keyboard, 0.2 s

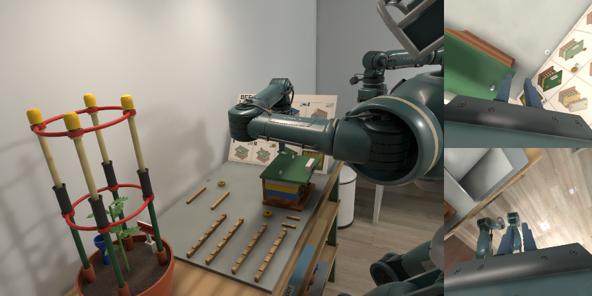R 499 372 1059, -1 100 -1, 79 1 61, 18. L 171 419 1009, 0 100 1, 20 -1 98, 26. Base. Camera 566, -4 37 93, 99 11 0

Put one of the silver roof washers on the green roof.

L> a10 f6 w25 q18
